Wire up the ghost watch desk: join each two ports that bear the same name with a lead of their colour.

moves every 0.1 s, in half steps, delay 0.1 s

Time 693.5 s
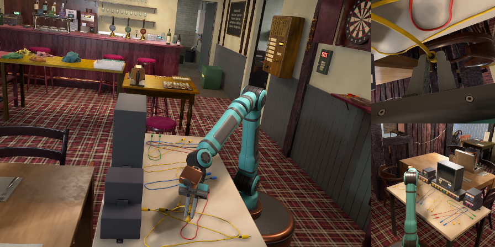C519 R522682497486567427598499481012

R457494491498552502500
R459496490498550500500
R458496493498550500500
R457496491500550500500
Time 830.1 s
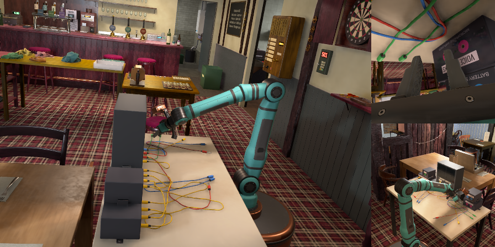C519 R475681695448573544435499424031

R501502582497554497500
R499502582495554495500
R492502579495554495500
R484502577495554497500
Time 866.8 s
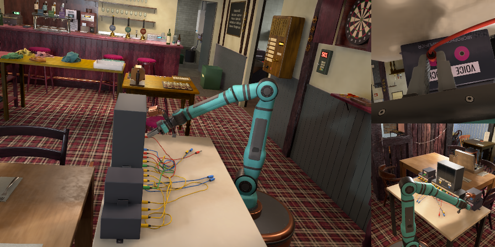C519 R461689706420558482522500403012

R478496494498504502500
R476496495499502504500
R472496494497500507500
R472496494498500509500
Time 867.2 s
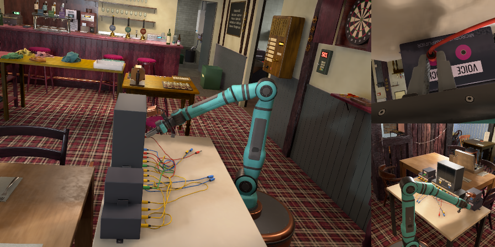C519 R459688705420558484520500402012

R474496493
R480498494499498506500
hold
hold
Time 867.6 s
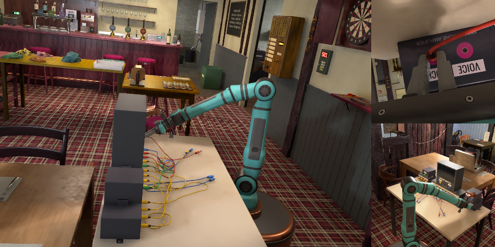C519 R457688705418556484519500402012

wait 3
R496496499500498502500
R504496501500500500500
R506496501
hold
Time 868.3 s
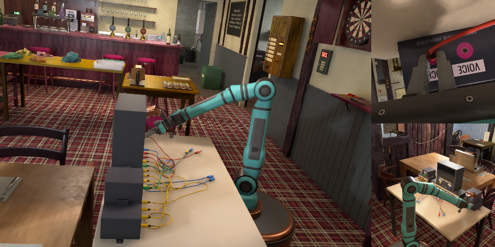C519 R457688705418556484519500402012

R506496501
hold
hold
R504496499500500500519
hold
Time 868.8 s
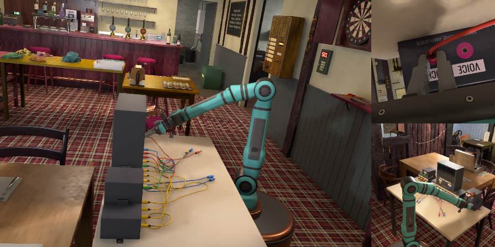C519 R457688705418556484519500402012

hold
R504496499
R516482499502504498500
R530468498501508494500
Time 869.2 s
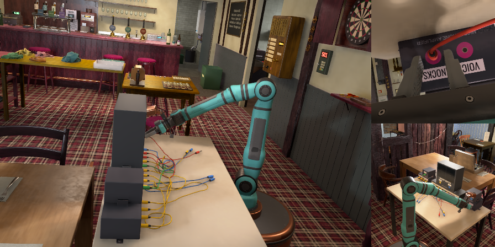C519 R457688705418556484519500402031

R540462494502512489500
R539466492501516487500
R534474489503518485500
R530478489503522485500
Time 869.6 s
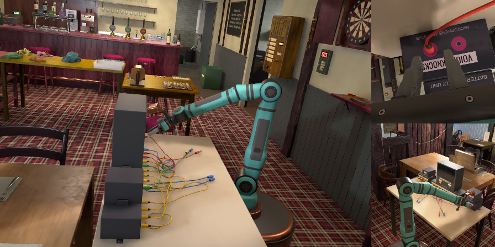C519 R462684705420559488515500401031

R530482487501524487500
R530484489502526489500
R530488487500526492500
R530490487500526492500
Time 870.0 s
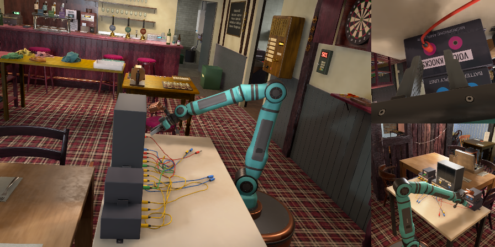C519 R466681703424565498503500400031

R530494485499528494500
R532494487499528496500
R532496485499528496500
R534498485499530496500
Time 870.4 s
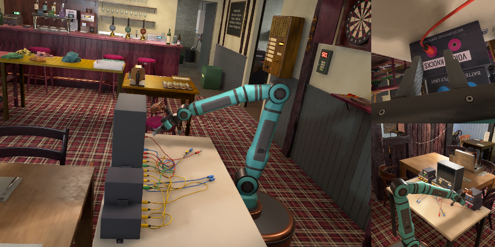C519 R471681700427568509488500401031

R539500481499536496500
R546500478499542496500
R552498475499548496500
R556496474499552496500
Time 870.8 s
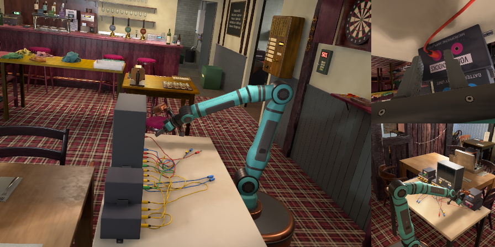C519 R477681697432570521470500405031

R557498471499556496500
R559498471499558496500
R561498471497558497500
R563498470497556497500
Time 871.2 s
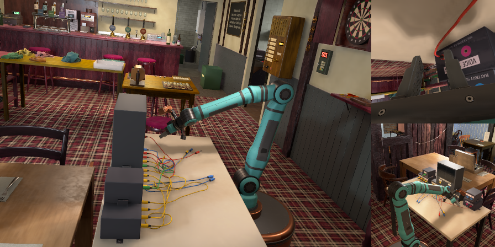C519 R485681693442572539445500417031

R563500468497556497500
R563502468497556497500
R563502468495558495500
R565502468495558495500
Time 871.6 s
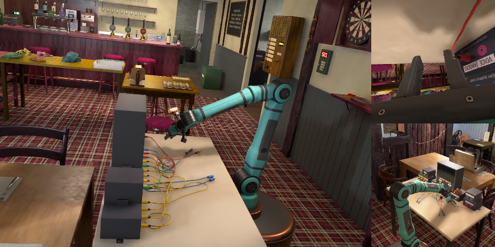C519 R493681689454573551426500433031

R565502468495558495500
R564502466495556495500
R564502466493556497500
R564504466493556497500
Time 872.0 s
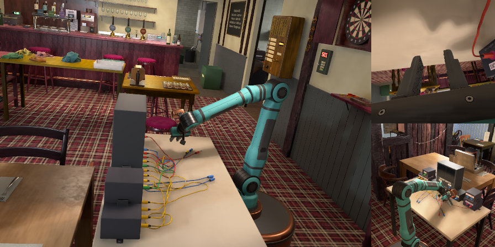C519 R503682684474575561408500461031

R566504465493556497500
R566504465493558495500
R564502466493556497500
R562502466493556497500
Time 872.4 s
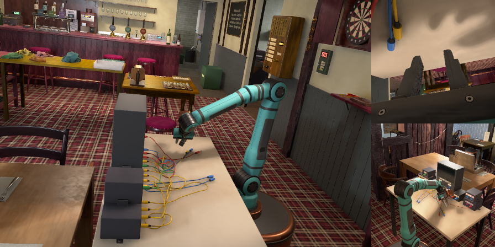C519 R511682679489576564401499485031

R555502470493548497500
R546502476495540497500
R531502483495526497500
R518500490498516498500
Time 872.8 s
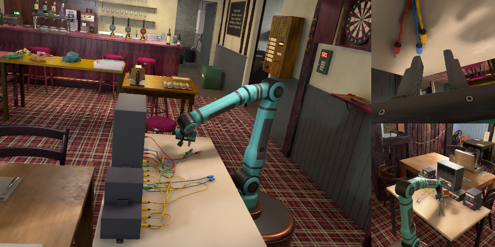C519 R520682674508578562401499513031

hold
hold
hold
hold
R502498502
